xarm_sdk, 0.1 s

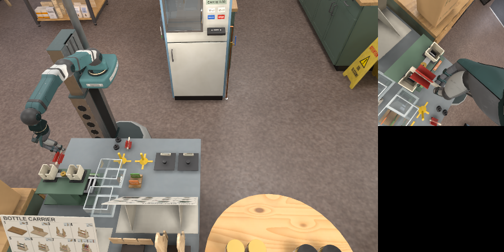R 91 -675 1069, 60 1 -80, -80 5 -60, 4, tips 15 36 124, 23 55 126, 7 56 125. Base. Camera 828 -1338 2067, -8 64 -76, 100 7 -5
arm.set_servo_cartesian([90.7, -674.6, 1068.5, -143.1, 2.0, -92.1])
arm.set_gripper_position(36)
arm.move_thumb(14.5, 36.5, 124.0)
arm.move_index(23.0, 54.8, 125.6)
arm.move_middle(6.7, 56.2, 125.1)
base.move(0.0, 0.0, 0.0)

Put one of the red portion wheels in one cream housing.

arm.set_servo_cartesian([90.8, -674.7, 1068.6, -143.0, 1.9, -92.1])
arm.set_gripper_position(0)
arm.move_thumb(17.2, 55.4, 117.0)
arm.move_index(20.9, 44.0, 121.6)
arm.move_middle(6.0, 49.1, 121.9)
base.move(-39.5, 0.0, 0.0)
